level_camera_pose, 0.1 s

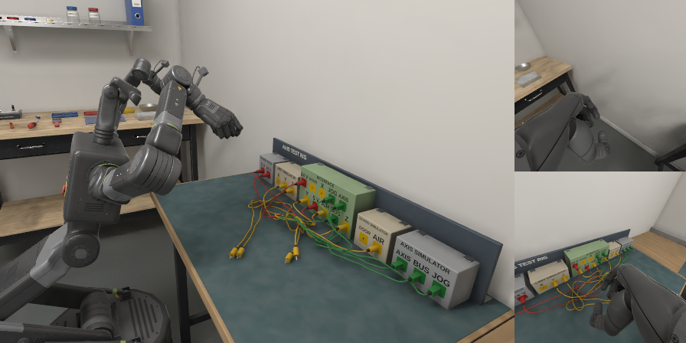R -84 260 999, 23 88 42, 88 0 -48, 13, tips 17 27 106, 18 67 108, 6 44 75, -10 40 67, -21 39 60. L -374 261 1557, 48 88 -6, -12 0 -99, 14, tips 17 -27 107, 18 -67 108, 6 -44 74, -10 -40 66, -22 -39 59. Base. Camera 531, 1 35 94, 100 -2 0
R479565500523588542588500452013t500500500i500500500m500500500r500500500l500500500 L407565639548588494488500401014t500500500i500500500m500500500r500500500l500500500 B500500500

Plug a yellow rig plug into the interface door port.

R479565500523588542588500452014i499500500m500500499 L406565639548588494488500401014 B500497501
